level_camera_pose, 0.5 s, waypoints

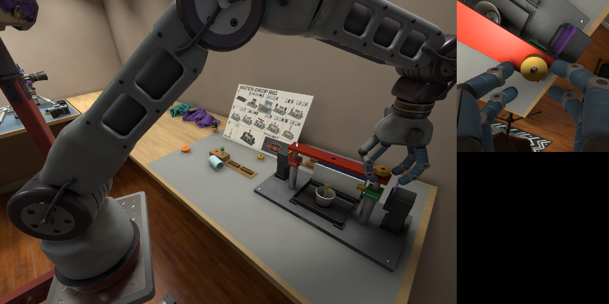R 354 319 396, 1 100 1, 97 -1 -23, 43, tips 18 -30 147, 18 29 147, -18 29 147, -18 -29 147. Base. Camera 1291, -3 52 86, 100 6 0
R589580349501600501597499477043t500500500i500500500m500500500r500500500 B500500500

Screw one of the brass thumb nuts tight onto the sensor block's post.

R593580350501600501561499579043
